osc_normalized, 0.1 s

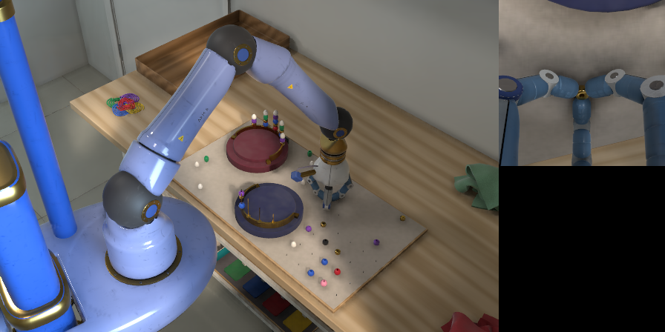R 547 12 10, 1 1 -100, 66 75 1, 9, tips 0 -12 133, 11 6 133, -11 6 133. Base. Camera -158 -833 1141, 36 64 -68, 86 -50 -1

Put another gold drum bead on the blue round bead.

[0.000, 0.000, 0.000, 0.000, 0.000, 0.000, 1.00, 0.000, 0.015, -0.010, -0.021, -0.008, -0.009, 0.021, -0.009, -0.009, 0.000, 0.000, 0.000]
